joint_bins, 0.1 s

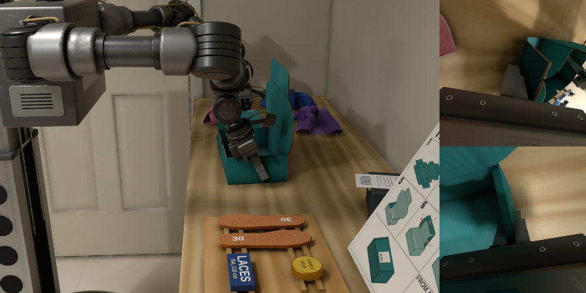R joints 93 11 -114 101 -64 -28 -5, 570 -82 26, 45 4 -89, 6 -100 -1, 9. L joints 91 49 -117 92 -32 25 -37, 555 252 39, 7 -64 -77, 4 -77 64, 0. Torso joints 692. Base. Camera 423 -1281 538, 3 94 -34, 100 -3 -1

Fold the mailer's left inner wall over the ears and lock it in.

128 127 128 127 127 128 128 0 134 128 127 139 127 111 130 35 128 128 128 128
